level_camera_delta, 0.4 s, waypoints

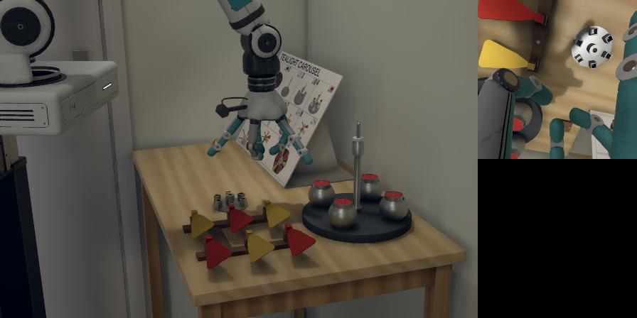R 41 449 1384, 1 100 0, 40 0 92, 30, tips 0 -23 133, 109 -35 133, 13 18 133, -14 18 133, -113 -37 129. Base. Camera 1357, -1 31 95, 100 3 0

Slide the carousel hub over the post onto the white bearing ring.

R423575534500478501500i502499498m500500500r500501500l500499501
